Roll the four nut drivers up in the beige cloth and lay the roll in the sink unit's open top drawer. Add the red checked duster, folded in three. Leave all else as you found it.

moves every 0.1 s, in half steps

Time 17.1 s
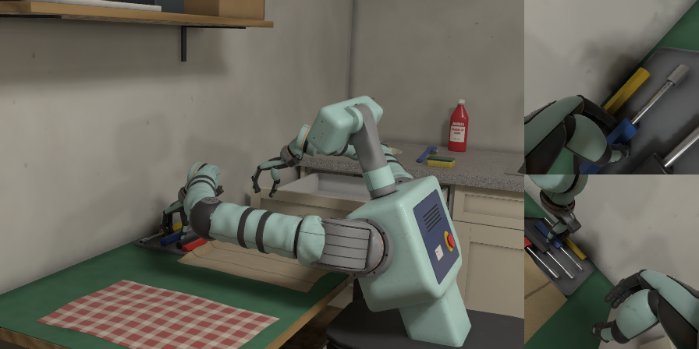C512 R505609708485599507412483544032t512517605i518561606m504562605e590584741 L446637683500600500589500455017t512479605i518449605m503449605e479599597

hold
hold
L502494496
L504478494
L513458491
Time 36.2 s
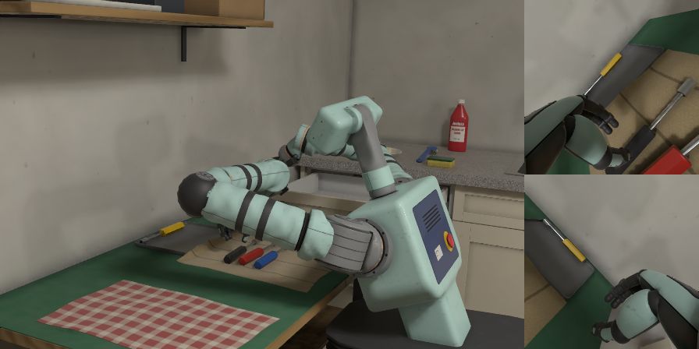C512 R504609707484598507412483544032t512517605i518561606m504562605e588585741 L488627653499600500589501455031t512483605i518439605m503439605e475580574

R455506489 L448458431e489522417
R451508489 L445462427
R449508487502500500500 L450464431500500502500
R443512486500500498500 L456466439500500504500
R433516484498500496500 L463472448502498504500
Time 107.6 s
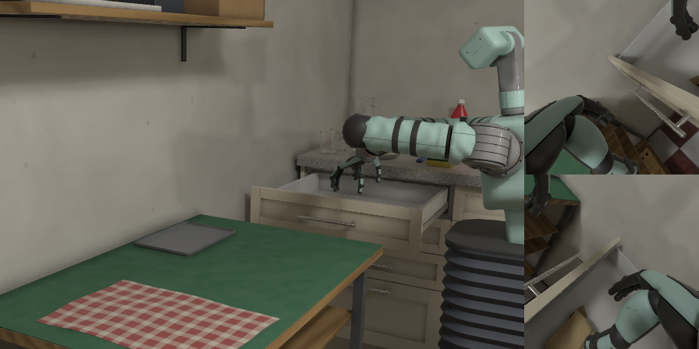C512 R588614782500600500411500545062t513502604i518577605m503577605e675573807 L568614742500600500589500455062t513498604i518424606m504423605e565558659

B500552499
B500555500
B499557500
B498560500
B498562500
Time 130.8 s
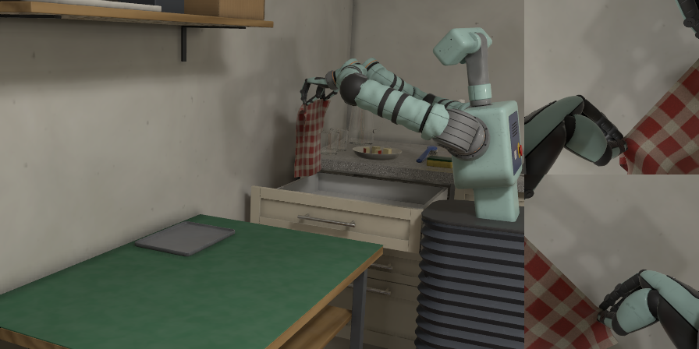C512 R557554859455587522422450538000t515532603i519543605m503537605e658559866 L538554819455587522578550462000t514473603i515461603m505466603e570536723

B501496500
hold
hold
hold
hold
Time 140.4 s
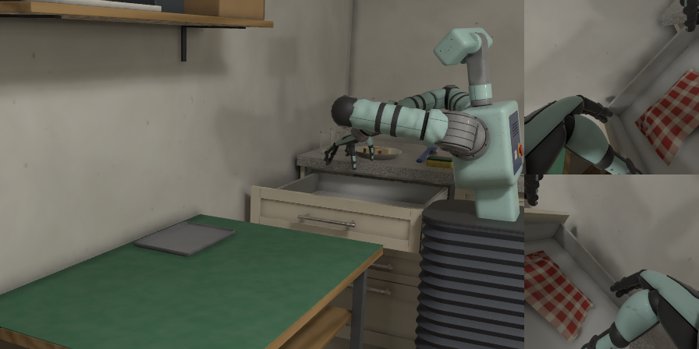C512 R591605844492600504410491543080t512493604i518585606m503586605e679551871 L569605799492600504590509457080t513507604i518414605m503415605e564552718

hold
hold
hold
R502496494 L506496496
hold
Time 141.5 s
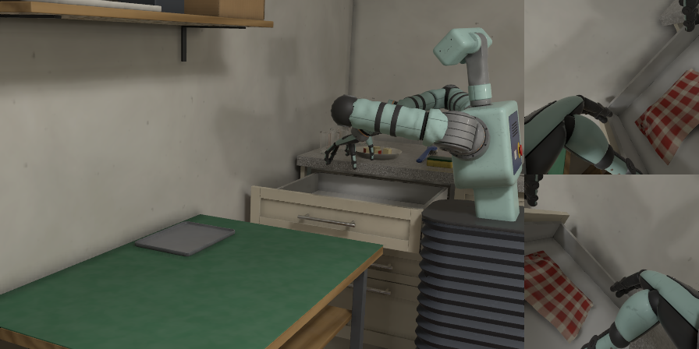C512 R591605844492600504410491543080t512493604i518585606m503586605e679551871 L570605799492600504590509457080t513507604i518414605m503415605e564552718

hold
hold
hold
hold
hold
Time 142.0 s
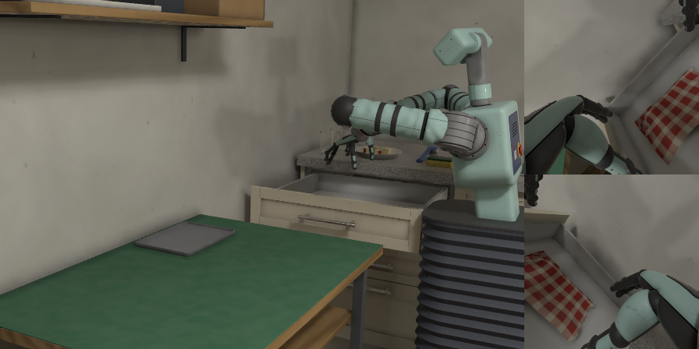C512 R591605844492600504410491543080t512493604i518585606m503586605e679551871 L570605799492600504590509457080t513507604i518414605m503415605e564552718

done
